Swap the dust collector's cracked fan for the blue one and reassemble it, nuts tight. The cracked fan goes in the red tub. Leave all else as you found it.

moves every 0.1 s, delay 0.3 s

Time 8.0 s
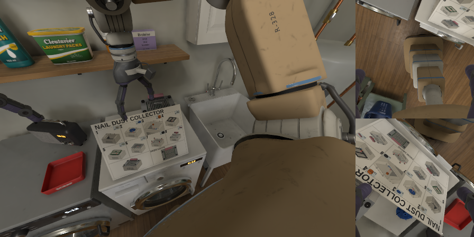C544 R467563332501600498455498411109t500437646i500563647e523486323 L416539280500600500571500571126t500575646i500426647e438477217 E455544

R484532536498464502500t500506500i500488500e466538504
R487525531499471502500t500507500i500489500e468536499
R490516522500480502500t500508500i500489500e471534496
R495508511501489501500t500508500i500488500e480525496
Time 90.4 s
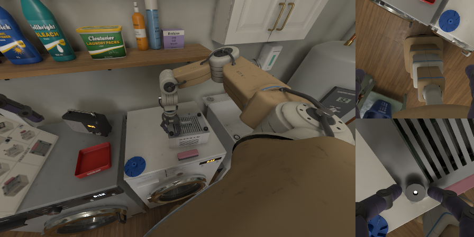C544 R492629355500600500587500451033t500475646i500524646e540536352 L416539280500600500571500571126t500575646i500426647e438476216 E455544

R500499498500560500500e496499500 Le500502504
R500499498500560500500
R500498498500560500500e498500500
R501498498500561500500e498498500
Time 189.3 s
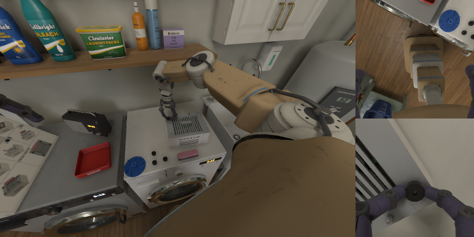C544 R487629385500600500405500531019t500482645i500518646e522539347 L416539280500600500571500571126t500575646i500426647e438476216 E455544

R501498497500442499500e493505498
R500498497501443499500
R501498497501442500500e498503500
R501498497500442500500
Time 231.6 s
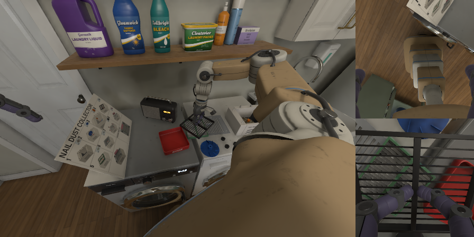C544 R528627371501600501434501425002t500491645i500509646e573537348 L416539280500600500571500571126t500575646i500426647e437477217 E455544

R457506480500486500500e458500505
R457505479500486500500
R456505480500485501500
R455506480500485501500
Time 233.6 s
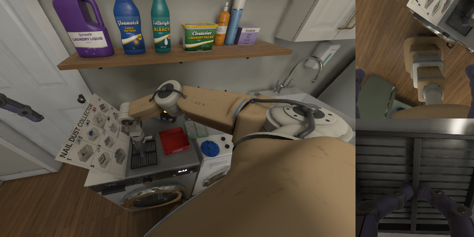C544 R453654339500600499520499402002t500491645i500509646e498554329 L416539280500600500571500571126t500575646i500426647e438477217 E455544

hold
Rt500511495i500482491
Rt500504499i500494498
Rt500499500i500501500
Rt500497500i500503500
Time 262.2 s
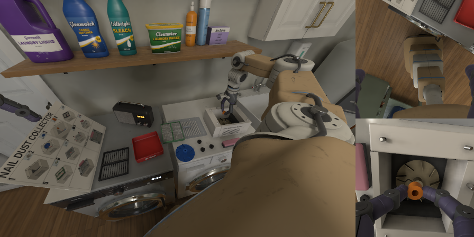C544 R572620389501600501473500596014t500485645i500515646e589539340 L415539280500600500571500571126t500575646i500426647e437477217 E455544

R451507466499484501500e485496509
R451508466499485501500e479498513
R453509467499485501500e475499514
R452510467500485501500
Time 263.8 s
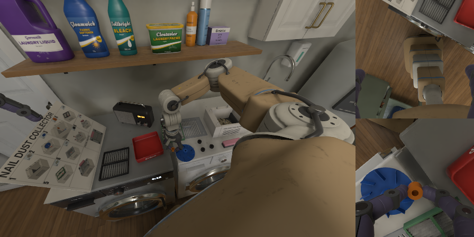C544 R493641335501600500407501537013t500485645i500515646e535546351 L416539280500600500571500571126t500575646i500426647e438477217 E455544

R489519491
R498514497
R501507499
hold
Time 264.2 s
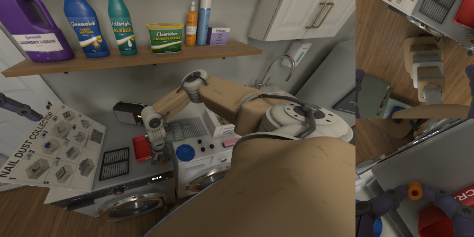C544 R479653325501600500402501520013t500485645i500515646e518553344 L416539280500600500571500571126t500575646i500426647e438477217 E455544

hold
Rt500509497i500486495
Rt500503499i500495499
Rt500499500i500501500
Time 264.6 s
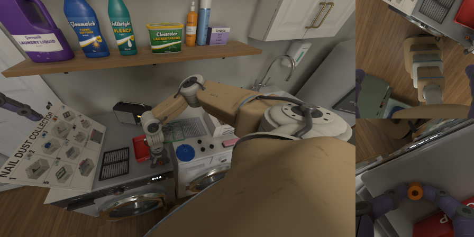C544 R477657325501600500402501519013t500485645i500515646e517556343 L416539280500600500571500571126t500575646i500426647e438477217 E455544

Rt500497500i500503500
Rt500495500i500505500
Rt500488500i500511500
Rt500487501i500513501
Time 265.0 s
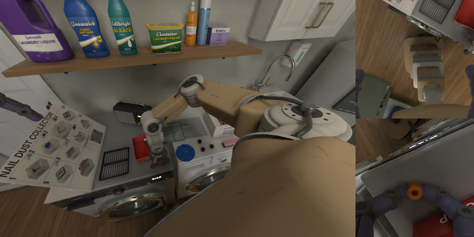C544 R477656325500600500402501519016t500484645i500516646e517556343 L416539280500600500571500571126t500575646i500426647e438477217 E455544

Rt500487501i500514501
Rt500490501i500511501
Ri500509501
Rt500503500i500497500
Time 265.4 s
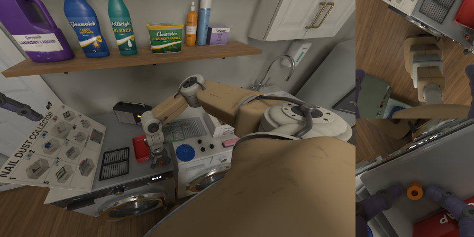C544 R477657325500600500402501519033t500474645i500524645e517556343 L416539280500600500571500571126t500575646i500426647e438477217 E455544

Rt500511498i500486498
Rt500517497i500478495
Rt500514497
Rt500495502i500508502
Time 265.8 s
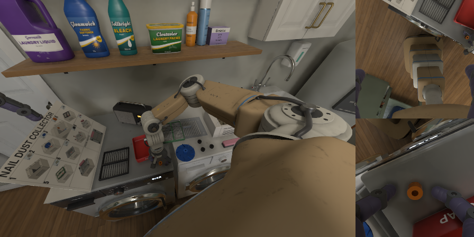C544 R477656325500600500402500519044t500469646i500529646e517556343 L416539280500600500571500571126t500575646i500426647e438477217 E455544

Rt500490503i500515504
R500496499t500489503i500517504
R501487499t500491502i500508502
R503476501t500496501
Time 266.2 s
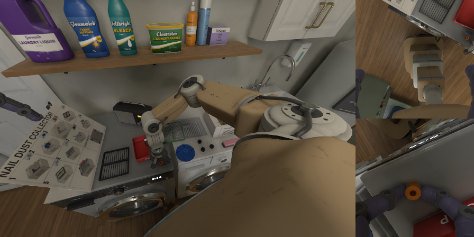C544 R478657325500600500402501519021t500479644i500517644e517556343 L416539280500600500571500571126t500575646i500426647e438477217 E455544

R516471510t500501500i500499500
R531472519500499500500t500503499
R542474526
R545476528e548480514
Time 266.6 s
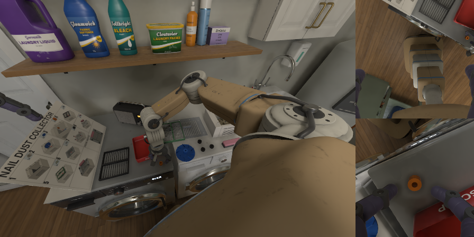C544 R479650326500600500402500519043t500469647i500529647e518553344 L416539280500600500571500571126t500575646i500426647e438477217 E455544

R546477529i500499500e552479510
R546478529
R546479529
R547480529
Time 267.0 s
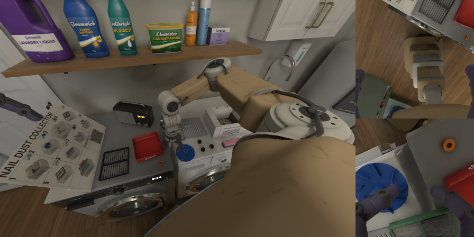C544 R496640337500600500402500518039t500472646i500528647e537544351 L416539280500600500571500571126t500575646i500426647e438477217 E455544

R547481530
R546482530
R547483531501500500500
R548484530
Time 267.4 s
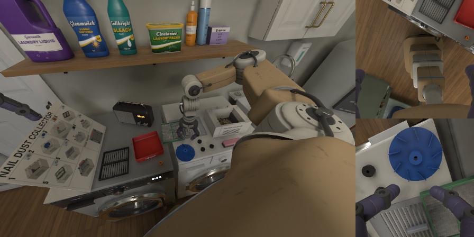C544 R516631350500600499402500518038t500472646i500527647e561538352 L416538280500600500571500571126t500575646i500426647e438477217 E455544

R548485530501499499500
R549486531
R547488530
R548489530
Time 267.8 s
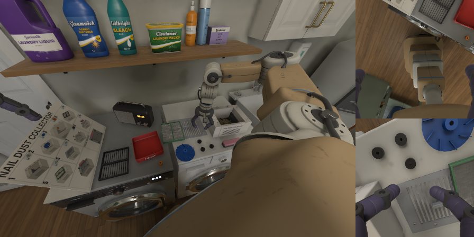C544 R537624364499600500402499518038t500472646i500527647e581537345 L416538280500600500571500571126t500575646i500426647e437477217 E455544

R548491531
R548493531e500497499
R549497532e493496504
R546501531e485495510
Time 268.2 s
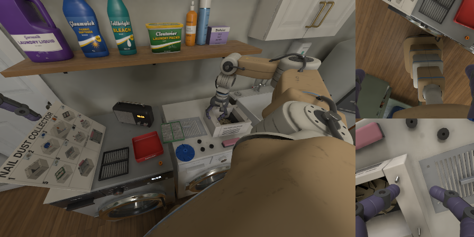C544 R557620378499600499401499517038t500472646i500527647e590538340 L416538280500600500571500571126t500575646i500426647e437477217 E455544

R540506526
R530507521
R517505512
hold
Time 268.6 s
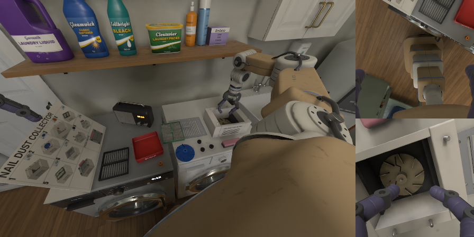C544 R578621391498600499401498517038t500472646i500527647e588538341 L415539280500600500571500571126t500575646i500426647e437477217 E455544

hold
hold
R500498498
hold
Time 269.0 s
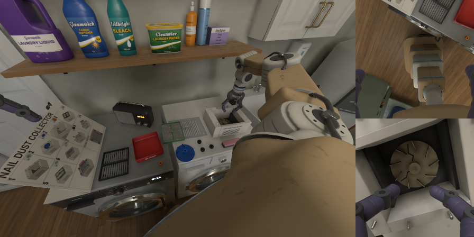C544 R584623396499600500401500517038t500472646i500527647e582538344 L415539280500600500571500571126t500575646i500426647e437477216 E455544

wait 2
R499504496
R499510494
R500518495
R500523497
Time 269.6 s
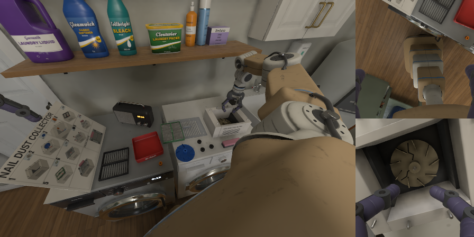C544 R584623396500600500401500517038t500472646i500527647e583538344 L415539280500600500571500571126t500575646i500426647e437477217 E455544

R499525498
R499526498
R500526497
R500526497
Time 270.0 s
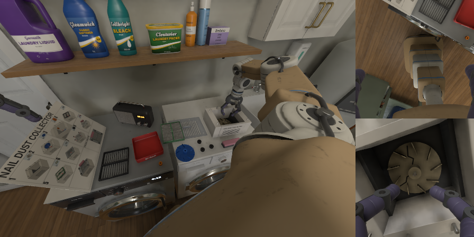C544 R584631395500600500401500517038t500472646i500527647e582541344 L415539280500600500571500571126t500575646i500426647e437477217 E455544

R500524498
R500520498
R500511498
hold
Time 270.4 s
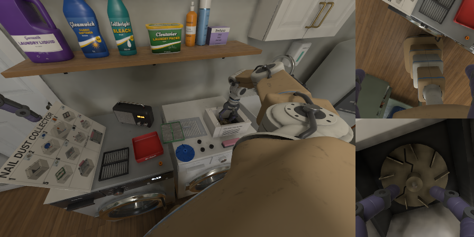C544 R584644395500600500401500517038t500472646i500527647e579547346 L415539280500600500571500571126t500575646i500426647e437477217 E455544

hold
hold
Rt500505500i500495500
hold
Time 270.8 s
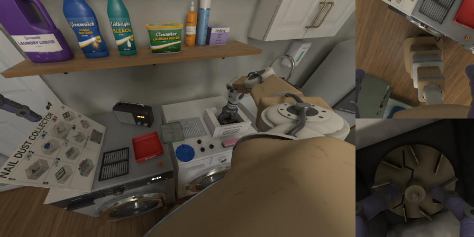C544 R584650395500600500401500517037t500472646i500526647e576551346 L416539280500600500571500571126t500575646i500426647e437477216 E455544

Ri500495500
Rt500505500i500494500
Ri500495500
Rt500505500i500495500
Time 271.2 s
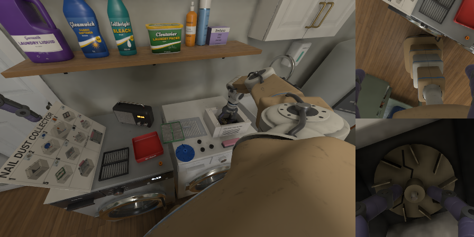C544 R584650395500600500401500517030t500477646i500523647e576551346 L415539280500600500571500571126t500575646i500426647e437477217 E455544

Rt500505500i500494500
Rt500502499i500495498
Rt500507497i500488495
Rt500512495i500481491
Rt500513495i500481492
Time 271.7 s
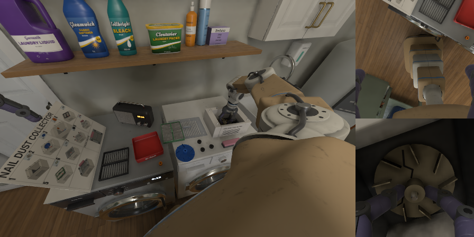C544 R584650395500600500401500517021t500481646i500518648e576551346 L416539280500600500571500571126t500575646i500426647e437477217 E455544

Rt500514495
hold
Rt500513495
hold
R500496497
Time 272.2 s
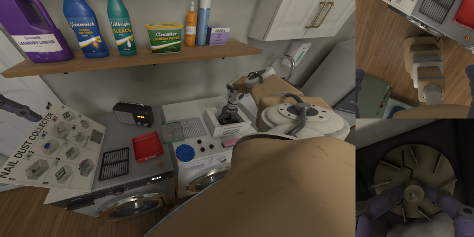C544 R584650395500600500401500517018t500482646i500517646e576551346 L416539280500600500571500571126t500575646i500426647e437477217 E455544

R500487498
R500477498
R500472497
R500471497
R499470497
R499470497
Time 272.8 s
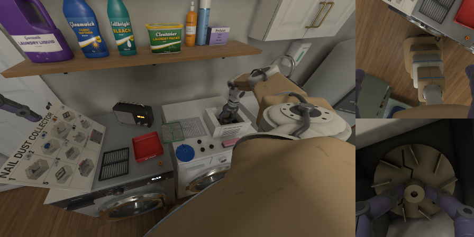C544 R584645395500600500401500517018t500482646i500517646e579548346 L416539280500600500571500571126t500575646i500426647e437477216 E455544

R500471497
R499470497
R499470497
R496472496
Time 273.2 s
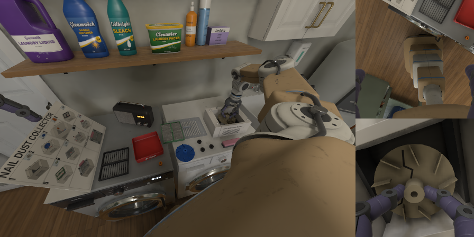C544 R584633395500600501401500517018t500482646i500517646e583542344 L415539280500600500571500571126t500575646i500426647e437477217 E455544

R481478491
R465484485
R453490481
R448496479e496496502
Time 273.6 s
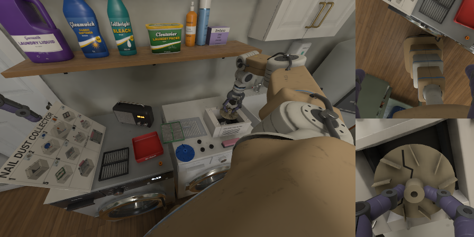C544 R583621395500600501401500517018t500482646i500517646e585538343 L415539280500600500571500571126t500575646i500426647e437477217 E455544

R445501478e489494505
R445503479
R446504479
R446505479499499501500
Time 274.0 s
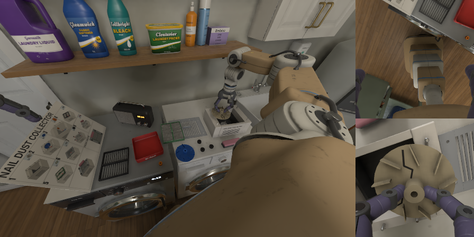C544 R565618389501600501401501517018t500482646i500517646e587537342 L415539280500600500571500571126t500575646i500426647e437477217 E455544

R445507478
R447507478
R445508478
R446508479
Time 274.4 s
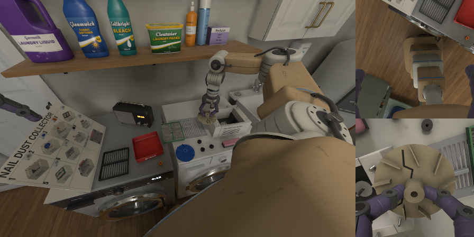C544 R542620380501600501401501516018t500482646i500517646e579535346 L416539280500600500571500571126t500575646i500426647e437477217 E455544

R447508480e458501509
R447509479e454502506
R448509480e451504502
R447510479
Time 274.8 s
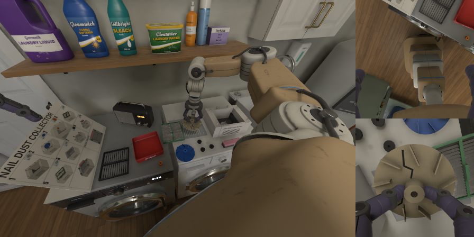C544 R519624372501600501401501516018t500482646i500517646e564535351 L416539280500600500571500571126t500575646i500426647e437477217 E455544

R449510480
R448511480
R448511480
R448512480
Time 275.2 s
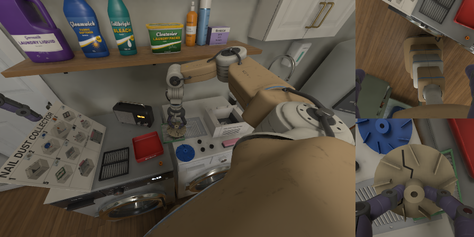C544 R496628364501600500401501516018t500482646i500517646e543536352 L416539280500600500571500571126t500575646i500426647e438477217 E455544

R450513481
R452513481
R461511484
R472508489
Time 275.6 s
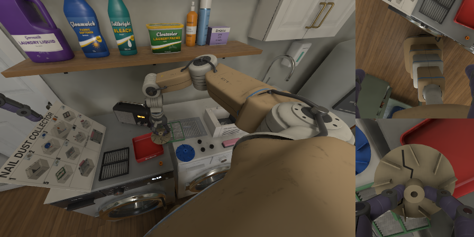C544 R474634356501600500401501516018t500482646i500517646e521542347 L416539280500600500571500571126t500575646i500426647e438477217 E455544

R486504494
R496500497
hold
hold
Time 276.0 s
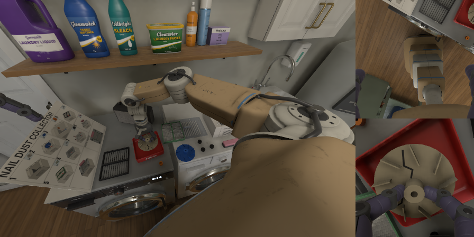C544 R457640350501600500401501516018t500482646i500517646e503547336 L416539280500600500571500571126t500575646i500426647e438477217 E455544

hold
hold
R502498499
R503498500
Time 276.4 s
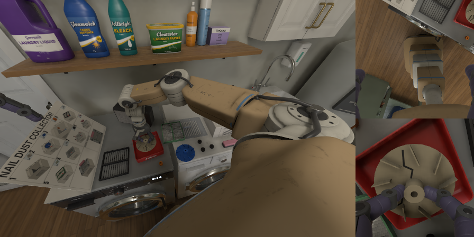C544 R455640350500600500401500516018t500482646i500517646e502548334 L416539280500600500571500571126t500575646i500426647e438477217 E455544

hold
hold
R501498498
hold
R502500498
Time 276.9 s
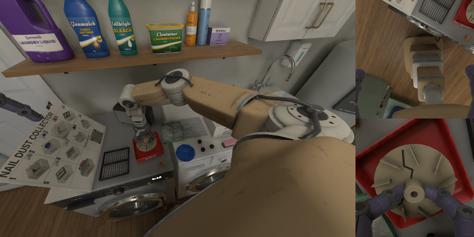C544 R456640350500600500401500516018t500482646i500517646e502548335 L416539280500600500571500571126t500575646i500426647e438477217 E455544

R502503499499499500500
R502507500
R502510499
R501511498
R501511498
R502512498
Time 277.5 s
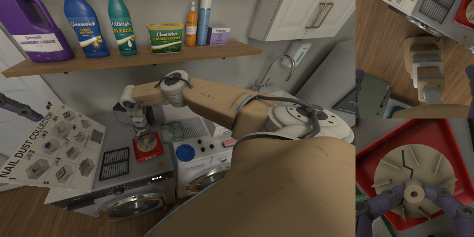C544 R456642351500600499401500515018t500482646i500517646e502549334 L416539280500600500571500571126t500575646i500426647e438477217 E455544

R501511498
R501511498
R501511498
R501507498501500501500
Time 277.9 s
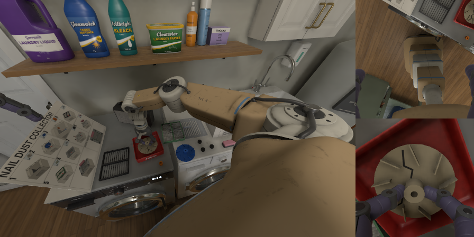C544 R456648351500600499401500515018t500482646i500517646e500553332 L416539280500600500571500571126t500575646i500426647e438477217 E455544

R502502498
Rt500514495i500483494
hold
hold
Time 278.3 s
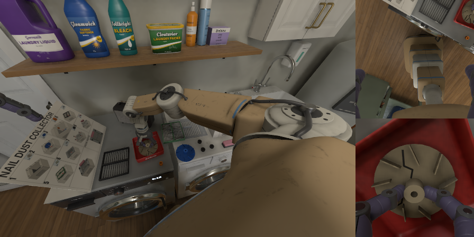C544 R456653351500600499401500515018t500482646i500517646e499557329 L416539280500600500571500571126t500575646i500426647e438477217 E455544

Rt500506498i500490497
Rt500499500i500499499
Rt500497500i500501499
Rt500495500i500503499
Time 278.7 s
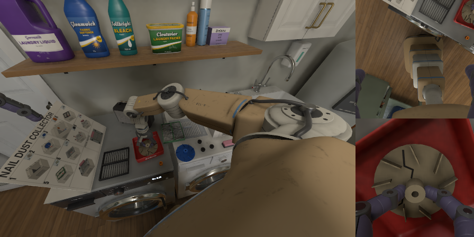C544 R456654351499600500401500515018t500483646i500518647e499557330 L416539280500600500571500571126t500575646i500426647e438477217 E455544

Rt500491500i500509500
Rt500492500
Rt500496500i500506500
hold
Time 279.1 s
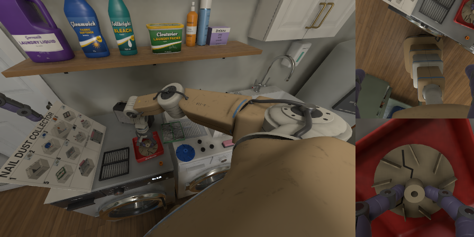C544 R456654351499600500401500515023t500479646i500519646e499557330 L416539280500600500571500571126t500575646i500426647e438477217 E455544

hold
hold
R502494498
R502486498
R501478498
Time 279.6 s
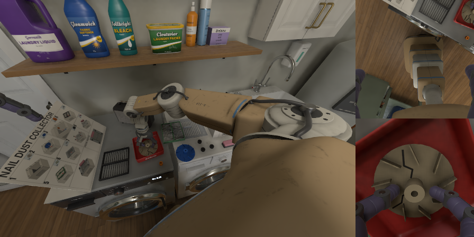C544 R456654351499600500401500515037t500472646i500527646e499557330 L416539280500600500571500571126t500575646i500426647e438477217 E455544

R502475498e501483507
R511476496e512481515
R527479494e529483526
R540484493e541488530 Le500505504
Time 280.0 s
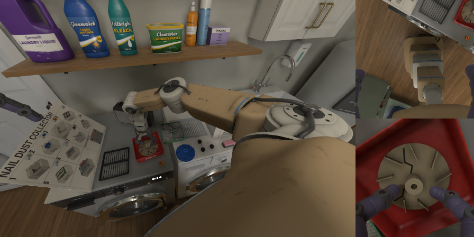C544 R456647351499600500401499515038t500472646i500527646e501554332 L416539280500600500571500571126t500575646i500426647e438477217 E455544

R548492492499501499500e543495526
R553497492e546498522
R552500491e545500517
R551503491e542502512
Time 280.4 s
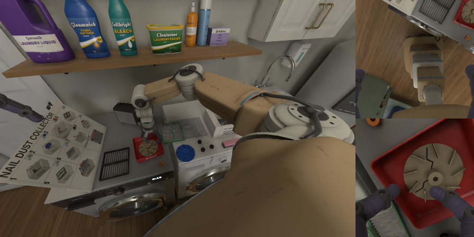C544 R468640349499600501401499515038t500472646i500527646e513546343 L416539280500600500571500571126t500575646i500426647e438476217 E455544

R552505491e544502509
R550505491
R550507491
R544507492500500499500
